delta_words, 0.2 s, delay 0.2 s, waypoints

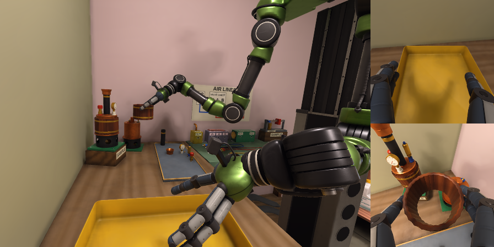R -212 99 964, -79 62 -4, -5 0 100, 100, tips 0 -58 145, 12 59 147, -12 59 147. L 3 212 293, -81 58 -9, -9 3 100, 126, tips 0 75 145, 12 -74 147, -12 -74 147. Base. Camera 361, 1 18 98, 100 -6 0

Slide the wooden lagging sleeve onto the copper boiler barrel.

R left 46 up 13 away 50 ccw 2 close 15t500519500i500484501m500485501 L right 0 B500500500
